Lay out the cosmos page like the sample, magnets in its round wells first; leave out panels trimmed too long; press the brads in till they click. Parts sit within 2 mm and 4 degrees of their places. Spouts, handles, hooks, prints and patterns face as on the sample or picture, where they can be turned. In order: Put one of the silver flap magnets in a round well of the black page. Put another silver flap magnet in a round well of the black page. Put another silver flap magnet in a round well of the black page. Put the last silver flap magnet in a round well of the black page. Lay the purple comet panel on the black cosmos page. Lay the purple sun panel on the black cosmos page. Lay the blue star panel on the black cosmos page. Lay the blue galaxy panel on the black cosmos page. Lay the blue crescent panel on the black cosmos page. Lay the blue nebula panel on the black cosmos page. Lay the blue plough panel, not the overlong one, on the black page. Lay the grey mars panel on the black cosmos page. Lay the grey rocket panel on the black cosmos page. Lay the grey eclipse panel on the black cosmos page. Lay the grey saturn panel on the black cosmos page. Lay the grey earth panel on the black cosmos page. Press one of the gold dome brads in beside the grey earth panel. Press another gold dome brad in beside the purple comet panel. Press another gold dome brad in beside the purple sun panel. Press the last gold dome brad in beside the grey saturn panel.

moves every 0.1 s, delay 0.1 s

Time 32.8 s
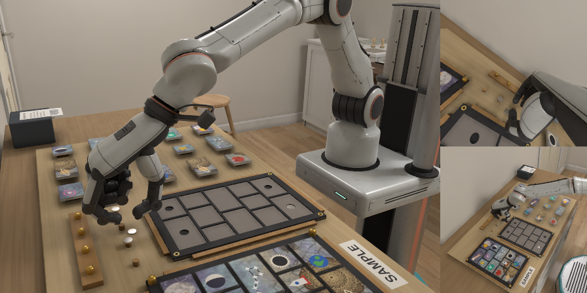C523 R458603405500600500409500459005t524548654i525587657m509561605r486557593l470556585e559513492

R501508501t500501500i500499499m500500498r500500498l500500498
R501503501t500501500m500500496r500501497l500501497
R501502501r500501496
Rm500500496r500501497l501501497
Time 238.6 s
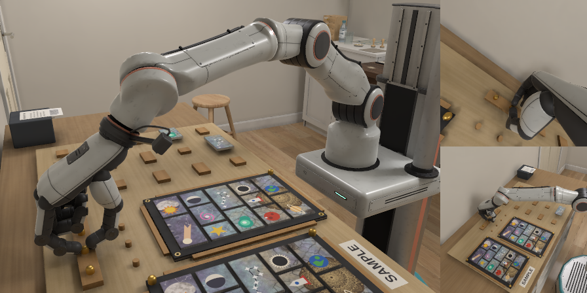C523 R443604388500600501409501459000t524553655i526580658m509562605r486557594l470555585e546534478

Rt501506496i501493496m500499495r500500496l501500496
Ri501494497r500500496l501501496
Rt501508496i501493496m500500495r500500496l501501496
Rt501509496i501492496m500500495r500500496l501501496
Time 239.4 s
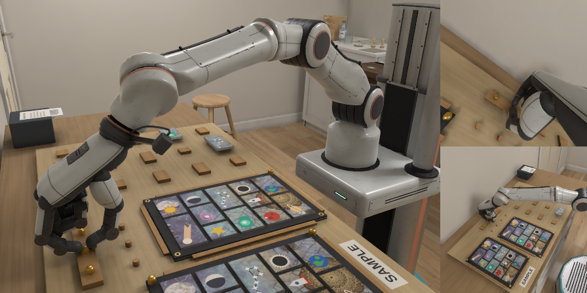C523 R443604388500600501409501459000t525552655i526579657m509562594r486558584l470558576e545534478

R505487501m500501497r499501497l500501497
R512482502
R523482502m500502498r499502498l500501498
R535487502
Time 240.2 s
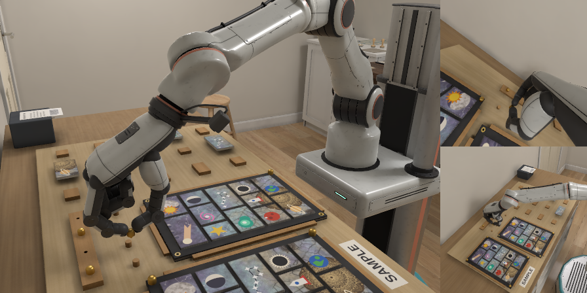C523 R465596389499600500409499459000t525553655i526579657m509564590r486561580l469559572e559518484

R533502503
R526504502
R519506501
R511508502
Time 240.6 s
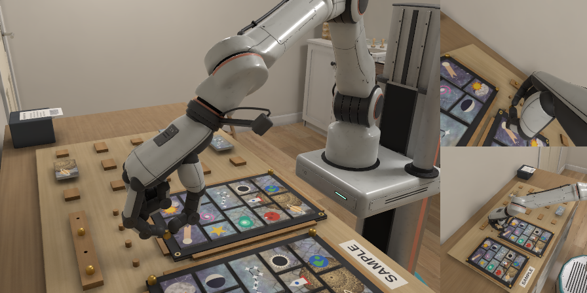C523 R478598389499600500409500459000t525553655i526579657m509564589r486561579l469559572e567512488

R505505501
R502503501
hold
hold
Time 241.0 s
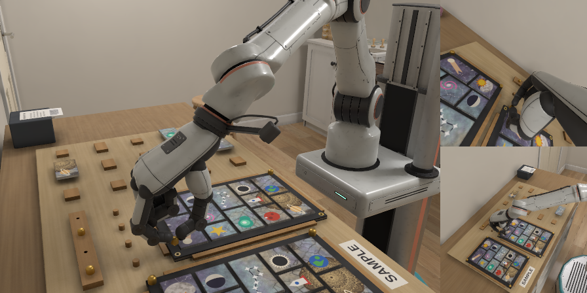C523 R480600389500600500409500459000t525553655i526579657m509564589r486561579l469559572e568511488

hold
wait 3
R503503498
R505506495
R504506495
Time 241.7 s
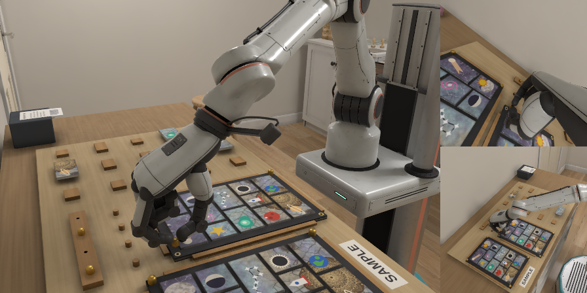C523 R481602388500600500409500459000t525553655i526579657m509564589r486561579l469559572e568511488

R501503499
R500502501
R500502502
R501501501
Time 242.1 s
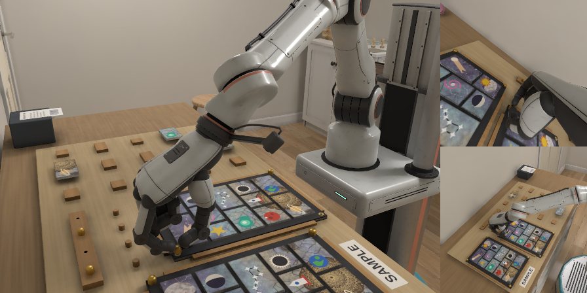C523 R481603387500600500409500459000t525553655i526579657m509564589r486561579l469559572e568512486

hold
hold
hold
R500501502t502518490i503483491m500500501r500500501l501500501
R500503502t504527484i505475484
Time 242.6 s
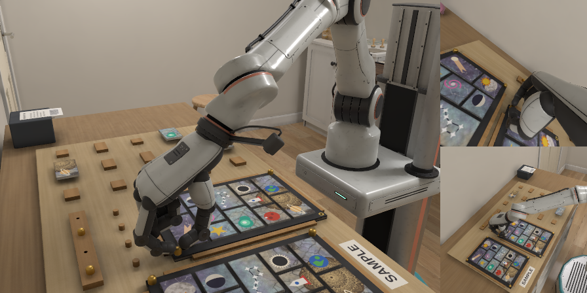C523 R481604387500600500409500459000t525553655i526579657m509564589r486561579l469559572e568512486

R501503502t504529482i506473482
R501504502t505530482r500500499
Rm500500499l500500499
hold
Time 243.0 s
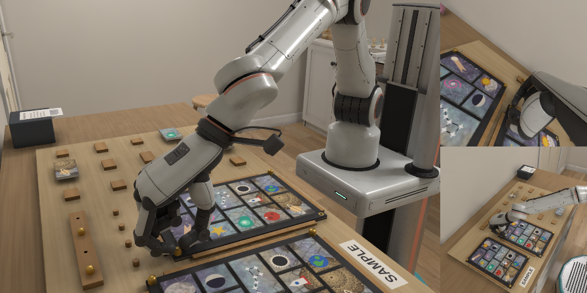C523 R481604387500600500409500459000t524553655i526579657m509564590r486561580l469559573e568512486

hold
R501506502
R501508503
R501510503
R501512503
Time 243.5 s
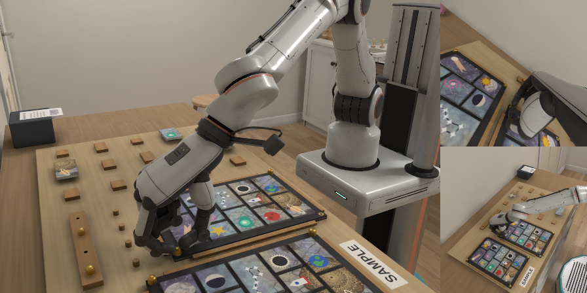C523 R481604387500600499409499459000t524553655i526579657m509564589r486561580l469559572e568512486

R502514504
R502515504i506472481
hold
hold
R501510503
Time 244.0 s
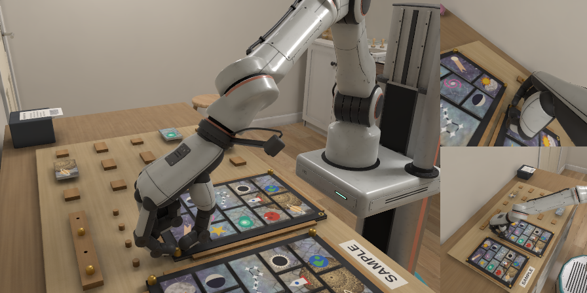C523 R481605387499600499409499459000t524553654i526579657m509564589r486561580l469559572e568512486

R501506502
R501501502
R501498501t503523488i504478487
R501497501t501508496i501492496
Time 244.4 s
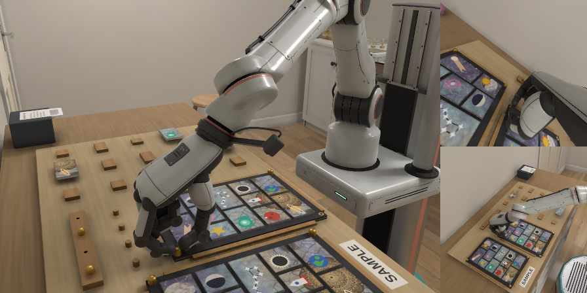C523 R481604387500600500409500459000t524553655i526579657m509564589r486561580l469559572e568512486

Rt500499499i500500499
Rt500498499i500501499
Rt500497500i500502500
Rt500497500i500503500
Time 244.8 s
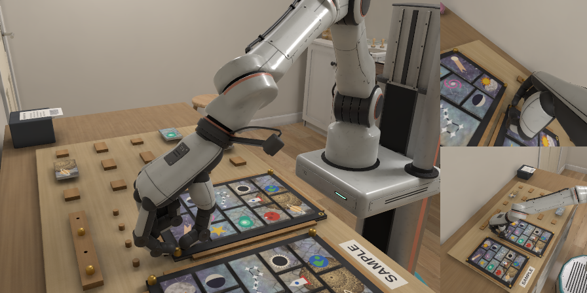C523 R481604387500600500409500459000t524552654i526580657m509564589r486561580l469559572e568512486

R500499501t500497500i499504500m500499505r500499502l501498503
Rt500499500m500499508r500495505l500498505
Rm500500508r500497508l501496506
Rm499499509r500499505l501498507
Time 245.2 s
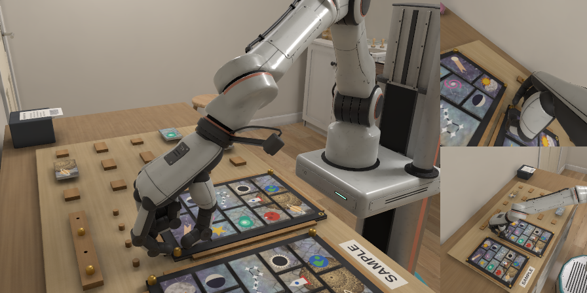C523 R481604387500600500409500459003t524549655i525584657m509562596r486557584l469557576e568512486

Rm499499507r500500503l501500505
Rm500499505r500500503l500501504
Rm500501503l501500503
Rm500501502r500500503
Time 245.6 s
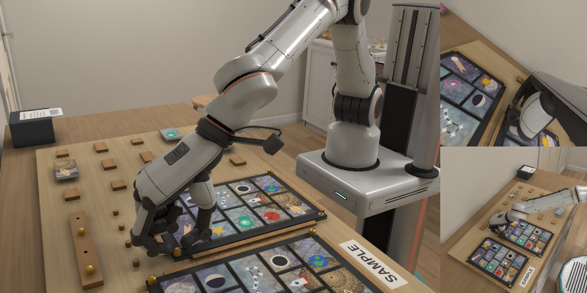C523 R481604387500600500409500459003t524549655i525585657m509561604r486557589l469556583e568512486

Rr500500503
R500498501m500500501r500500503l500500501
R500494501
R499488502t500499500i500501500
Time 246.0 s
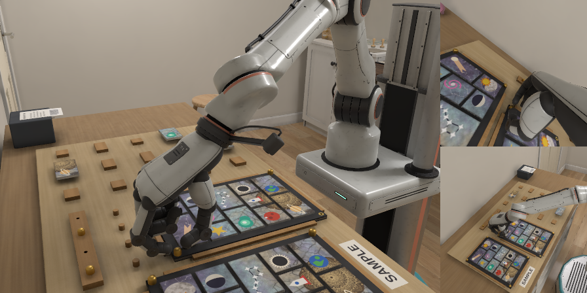C523 R481604387500600500409500459003t524549655i525585657m509562605r486557593l470555585e568512486

R490482505
R479480509
R466486513
R456492516
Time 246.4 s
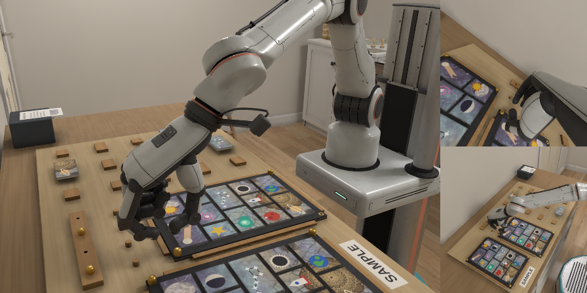C523 R475597389500600500409500459004t524548655i525586657m509562605r486557593l470555585e566512487

R450497518
R451498518
R456499517
R460499515
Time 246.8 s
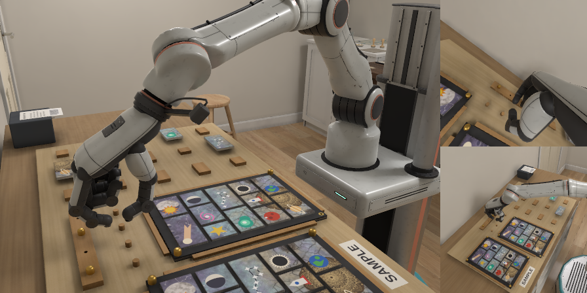C523 R454596396501600501409501458004t524548655i525586657m509562605r486557593l470555585e556518486

R467499512
R473499510
R482500508
R488501505
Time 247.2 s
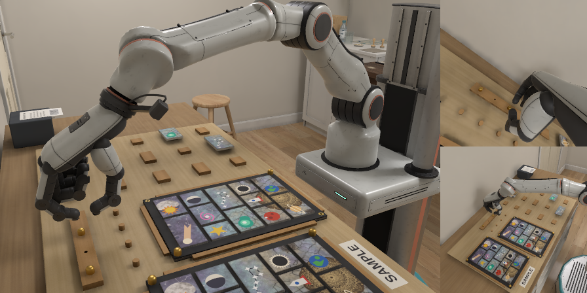C523 R440596401501600501409501459004t524548655i525586657m509562605r486557593l470555585e547525485

R494501502
R498501502
hold
hold
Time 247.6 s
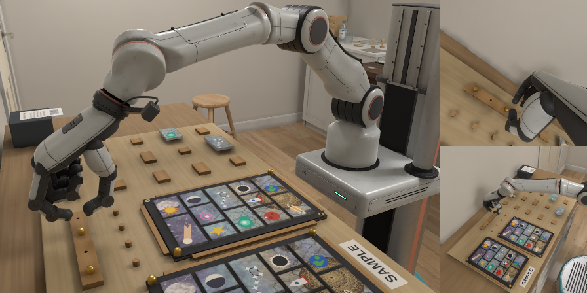C523 R438597402500600500409501459004t524548655i525586657m509562605r486557593l470555585e545527485

hold
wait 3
R500508499
R500516497
R501517497
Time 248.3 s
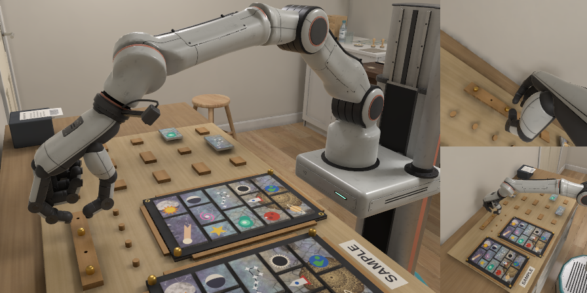C523 R437599401500600500409500459004t524548655i525586657m509562605r486557593l470555585e545527485

R501509499
R500503501
hold
R500500501
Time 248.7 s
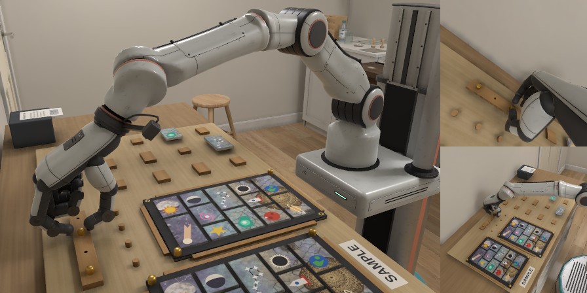C523 R437604400500600500409500459004t524548655i525586657m509562605r486557593l470555585e545529484

Rt500503500i500497500
Rt500505500i500495500
R501499502i500495500
Rt500503500i501494500
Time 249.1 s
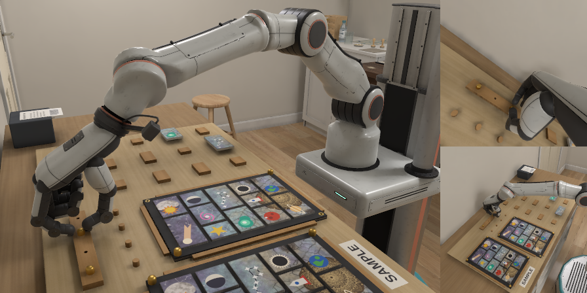C523 R437604400500600500409500459000t524552655i525583657m509562605r486557593l470555585e545529484

Rt500498500i501494500
Ri500497500
Rt501504498i501497497m500500499r500500499l501500499
Rt501506497m500500496r500500496l501500496
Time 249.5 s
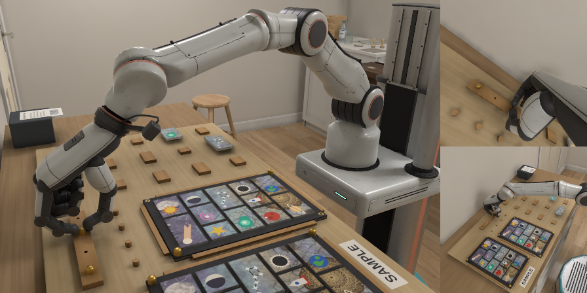C523 R437604400500600500409500459000t524550655i526578658m509562605r486557593l470555585e545529484

Rt501504498m500500495
Rt500505498i500495498m500500495r500501496l500500497
Rm500500496r499501497l500501497
Rm500500496r499500496l501501496
